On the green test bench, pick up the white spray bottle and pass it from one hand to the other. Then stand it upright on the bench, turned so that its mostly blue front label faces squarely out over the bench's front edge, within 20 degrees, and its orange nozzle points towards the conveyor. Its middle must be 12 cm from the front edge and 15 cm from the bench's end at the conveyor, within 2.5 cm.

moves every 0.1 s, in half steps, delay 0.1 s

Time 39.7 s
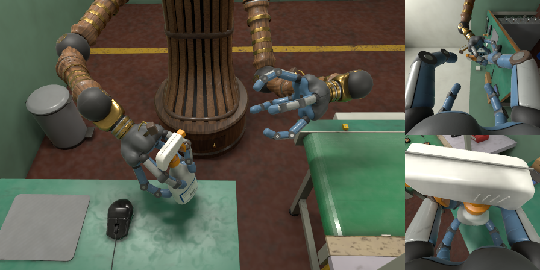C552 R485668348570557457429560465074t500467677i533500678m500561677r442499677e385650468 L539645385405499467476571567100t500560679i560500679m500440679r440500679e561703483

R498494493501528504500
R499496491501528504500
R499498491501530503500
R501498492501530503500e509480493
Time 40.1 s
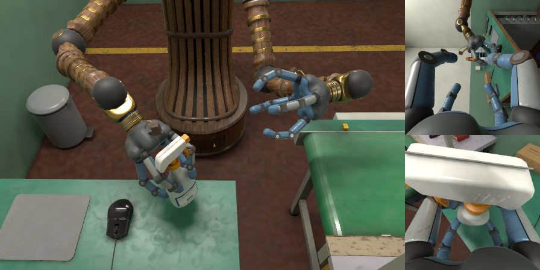C552 R484668345557559444421559482074t500467677i532500678m500561677r442499677e383647468 L539645385405499467476571567100t500560679i560500679m500440679r440500679e561703483

R501500492501528504500e514478490
R499498491501528504500e522480487
R499502491501528504500
R501504492501528504500e532504488
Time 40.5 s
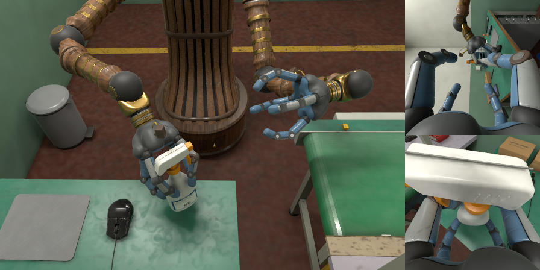C552 R484669342542561433418557500074t500467677i532500678m500561677r442499677e386643466 L539645385405499467476571567100t500560679i560500679m500440679r440500679e561703483

R502504490501530504500e543518486
R502504490501530504500e552530485
R502506490501528504500e561542486
R502508490501528504500e576566490
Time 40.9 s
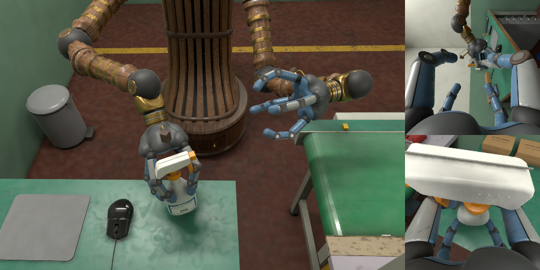C552 R483671339526563426418555518074t500467677i532500678m500561677r442499677e395648464 L539645385405499467476571567100t500560679i560500679m500440679r440500679e561703483

R502510490501530504500e591580495
R501514492501528504500e592572498
R500512494500524506500e582556502
R497510497501518504500e568538501
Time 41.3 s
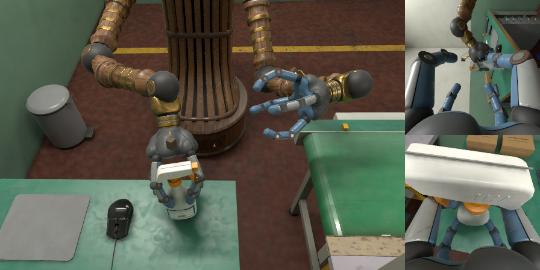C552 R483674336509564424422553535074t500467677i532500678m500561677r442499677e412663464 L539645385405499467476571567100t500560679i560500679m500440679r440500679e561703483

R498506499501512504500e551524501
R497502501499508502500
hold
hold
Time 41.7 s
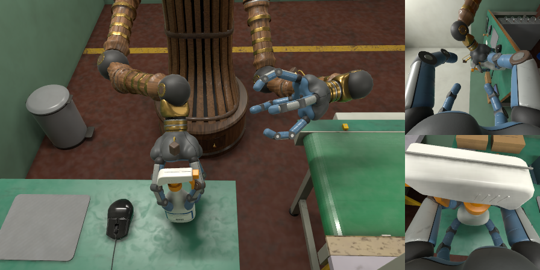C552 R483676335502564423425551541074t500467677i532500678m500561677r442499677e418667464 L539645385405499467476571567100t500560679i560500679m500440679r440500679e561703483

R499496504499500502500
hold
R501498503
R502504501e518510502
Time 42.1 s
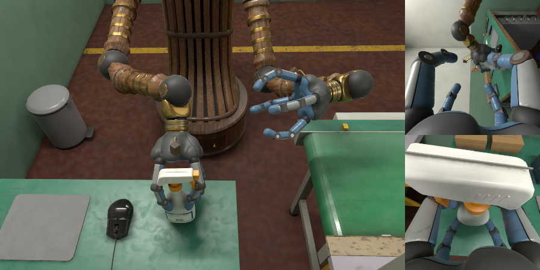C552 R483676335501564423424551541074t500467677i532500678m500561677r442499677e418667464 L539645385405499467476571567100t500560679i560500679m500440679r440500679e561703483

R501510498e524516504
R501516498e522516504
R502512501500500500500e520514503
R502506501e520512503
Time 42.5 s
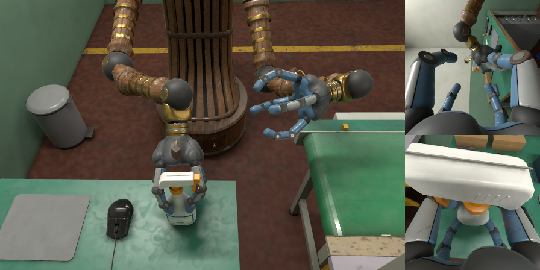C552 R483679334501564423424551541074t500467677i532500678m500561677r442499677e422670465 L539645385405499467476571567100t500560679i560500679m500440679r440500679e561703483

R499504502
hold
R499502502500500500500
hold
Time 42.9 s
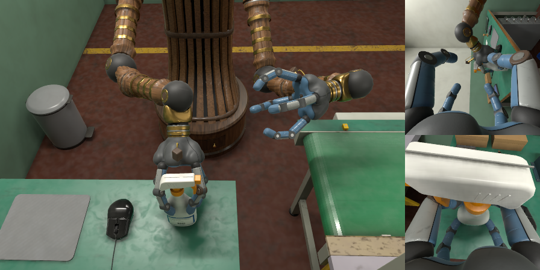C552 R484680334502564423424551541074t500467677i533500678m501561677r443499676e423671465 L539645386405499467476571567100t500560679i560500679m500440679r440500679e561703483

R498504499i494499497m496485497r512507497
Rt500501500i497500499m498494499r505503499
Rt500499500i500501500m499500500r499500500e515506501
R499502502i501500500m499501500
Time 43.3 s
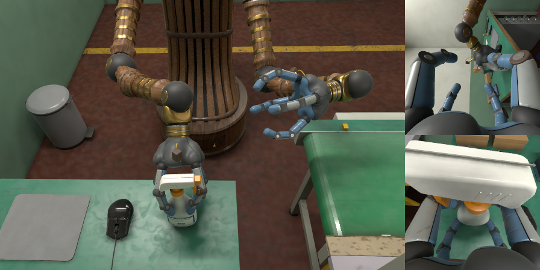C552 R484680334502565424424551541075t500467677i533499678m502561677r443498676e424672466 L539645386405499467476571567100t500560679i560500679m500440679r440500679e561703483

Rt500498500i502500500m499502500r498501500
Rt500497500m499503500r497501500
Rt500495500i505500499m499505500r494501500
Rt500482501i518501500m498512501r488501502
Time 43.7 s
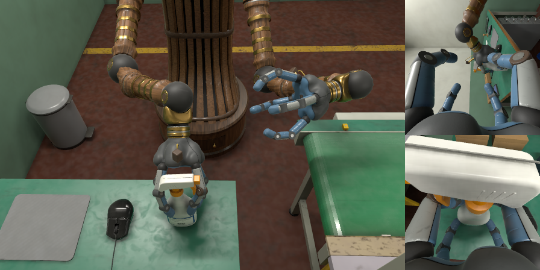C552 R484680334502564424424551541080t500464677i536499678m502564677r441499676e424673466 L539645385405499467476571567100t500560679i560500679m500440679r440500679e561703483

Rt500476501i532501499m499517501r483501502
Rt500473501i540501498m499519501r481501502
Rt500477501i541500496m500518501r480500501
Rt500480501i538500495m500518501r481500501
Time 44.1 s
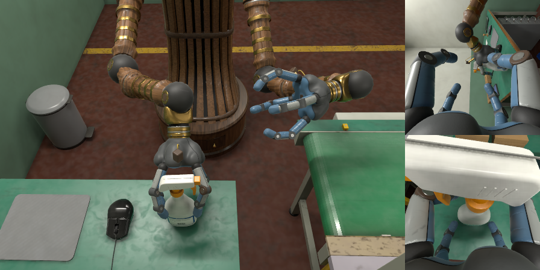C552 R484680334502564423424551541125t500437678i569501677m500582678r422500679e424673466 L539645386405499467476571567100t500560679i560500679m500440679r440500679e561703483

Rt500486500i529500495r486500500
Rt500492500i513500499m500506500r494500500
Ri490500504m500499500r500500499
Ri482499506m500497500r503500500
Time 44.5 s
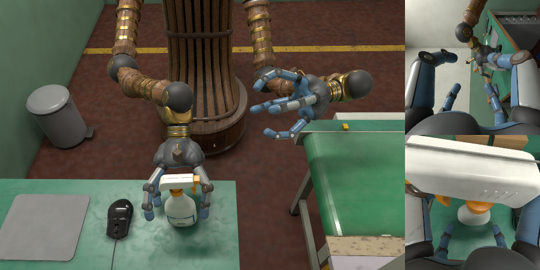C552 R484680334501564423424551541156t500421679i601501673m500596679r407500679e424673466 L539645386405499467476571567100t500560679i560500679m500440679r440500679e561703483

Ri483499505m500496500r504500500
Ri489500502m500495500r504500500
Ri493500501m500495500r505500500
Ri495500501m500495500r505500500
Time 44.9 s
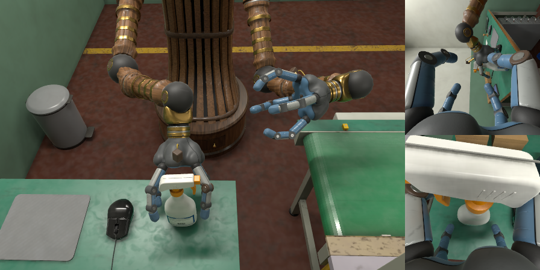C552 R484680334501564423424551541153t500420679i583500679m500592679r410500679e424673466 L539645386405499467476571567100t500560679i560500679m500440679r440500679e561703483

Rm500495500r505500500
Ri498500500m500495500r505500500
Rm500495500r505500500
Rm500495500
Ri501499500m500496500
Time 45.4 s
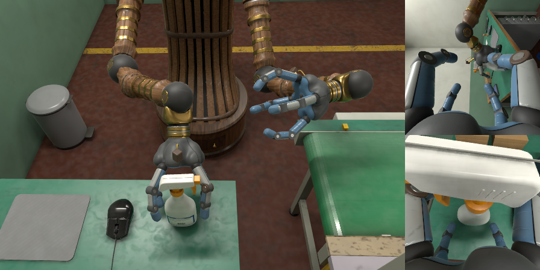C552 R484680334502564423424551541143t500420679i578500679m500582679r419500679e424673466 L539645386405499467476571567100t500560679i560500679m500440679r440500679e561703483

hold
Ri502499500
Re511500500
R497496501i502500500
Ri502500499e518506502
hold
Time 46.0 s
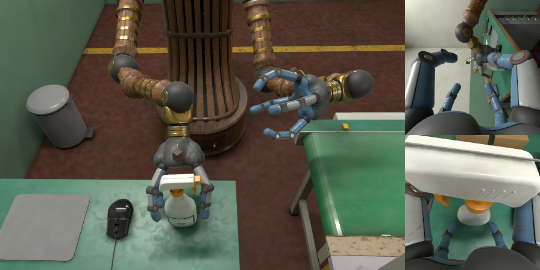C552 R484680334502564423424551541142t500420679i580500679m500581679r419500679e426674466 L539645386405499467476571567100t500560679i560500679m500440679r440500679e561702483

R501500504e518508502
Re520510503
R501500504
R498500506e516508504
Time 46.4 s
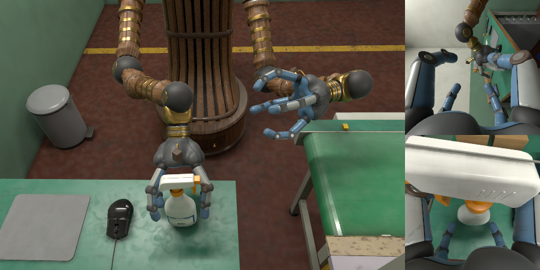C552 R484680334502564424424551541142t500420679i581500678m500581679r419500679e428676467 L539645385405499467476571567100t500560679i560500679m500440679r440500679e561703483

Ri500500501e520508503
R500500506
Ri499500501e516506504
R497498503
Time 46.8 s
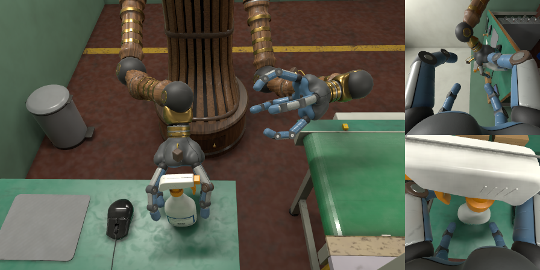C552 R484681335502565424424551541142t500420679i582500679m500581679r419500679e430678468 L539645386405499467476571567100t500560679i560500679m500440679r440500679e561703483

R499500504e518506502
R498500506e519510505
R500500506
R499498504
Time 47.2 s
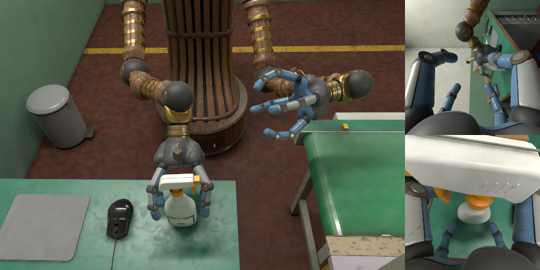C552 R484681335502565424424551541142t500420679i581500679m500581679r419500679e434681470 L539645385405499467476571567100t500560679i560500679m500440679r440500679e561703483

R499500504
R498500506
R498500506
hold
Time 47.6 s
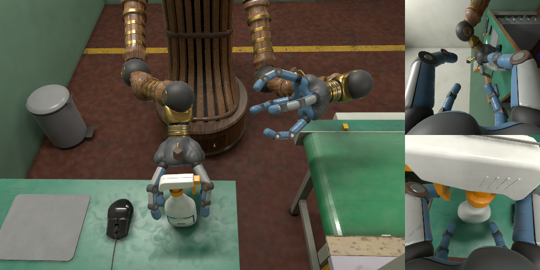C552 R484681336502564424424551541142t500420679i581500679m500581679r419500679e434681470 L539645385405499467476571567100t500560679i560500679m500440679r440500679e561703483

R499500504
hold
hold
hold
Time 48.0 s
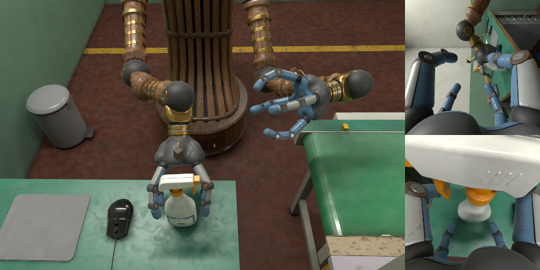C552 R484682336501564424424551541142t500420679i581500679m500581679r419500679e434682470 L539645386405499467476571567100t500560679i560500679m500440679r440500679e561703483

hold
hold
R495498502
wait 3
R499498515
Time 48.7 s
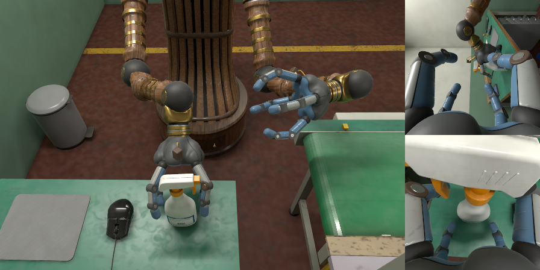C552 R483682336501564424424551541142t500420679i581500679m500581679r419500679e433682470 L539645386405499467476571567100t500560679i560500679m500440679r440500679e561703483

R498498529
R499500551e509540522
R501498568e512552532
R502498588
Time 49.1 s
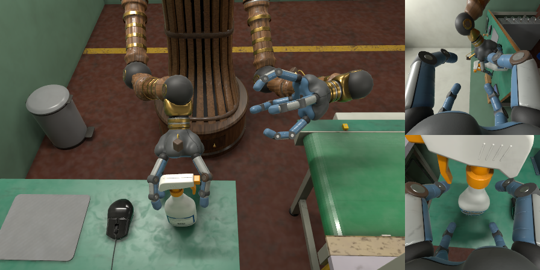C552 R484682346502564423424551541142t500420679i581500679m500581679r419500679e434690475 L539645386405499468476571567100t500560679i560500679m500440679r440500679e561703483

R500488598
R498476597
R501462592
R501458579e517514513
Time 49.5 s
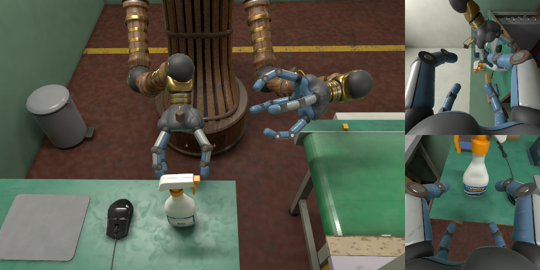C552 R484678364502564423424551540142t500420679i581500679m500581679r419500679e433699481 L539645386405499468476571567100t500560679i560500679m500440679r440500679e561703483

R501462566e524510509
R501470549
R498478533
R500488517
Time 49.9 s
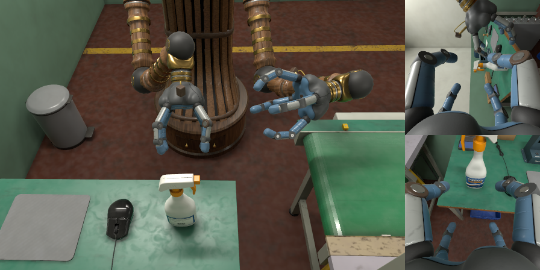C552 R484671378502564423424551541142t500420679i581500679m500581679r419500679e436702484 L539645386405499468476571567100t500560679i560500679m500440679r440500679e561703483

hold
R499498502
hold
hold
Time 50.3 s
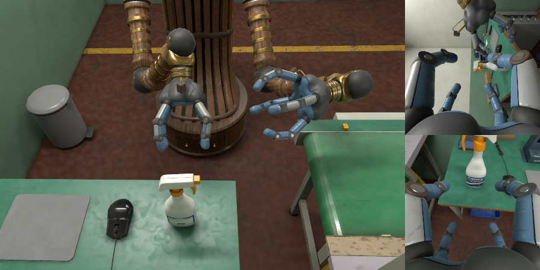C552 R484670378501564423424551541142t500420679i581500679m500581679r419500679e437702484 L539645385405499467476571567100t500560679i560500679m500440679r440500679e561703483

hold
hold
hold
hold
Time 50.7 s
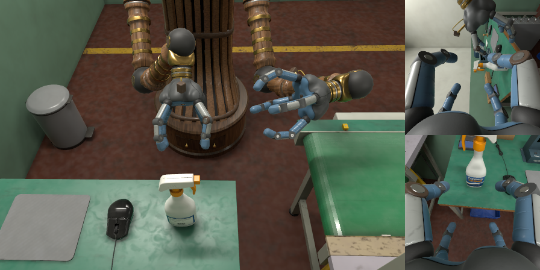C552 R484670378501564424424551541142t500420679i581500679m500581679r419500679e437702484 L539645386405499467476571567100t500560679i560500679m500440679r440500679e561703483

hold
hold
hold
hold
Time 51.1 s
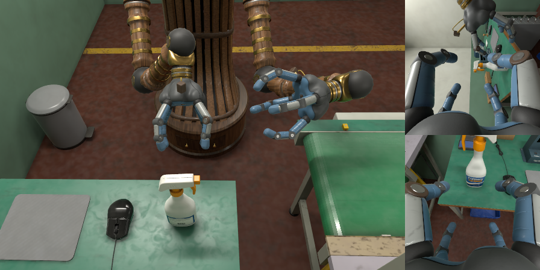C552 R484670378501564424424551541142t500420679i581500679m500581679r419500679e437702484 L539645386405499467476571567100t500560679i560500679m500440679r440500679e561703483

done
